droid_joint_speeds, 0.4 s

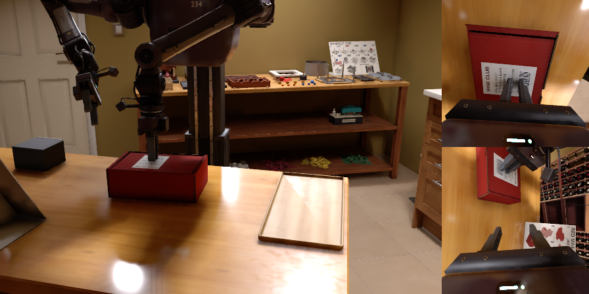R joints 43 102 -84 142 -1 -17 -4, 399 -233 1104, 68 38 -63, 65 9 76, 60. L joints 96 4 -118 88 -62 3 86, 454 -22 1006, 6 0 -100, -100 -4 -6, 13. Torso joints 897. Base. Camera 1645 437 1445, -93 -20 -31, -21 98 0

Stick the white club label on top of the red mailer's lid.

[0.00, 0.02, 0.00, 0.02, 0.00, 0.00, 0.00, 0.45, 0.11, 0.04, 0.03, 0.16, -0.03, 0.09, 0.10, 0.88, -0.004, 0.000, 0.000, 0.000]
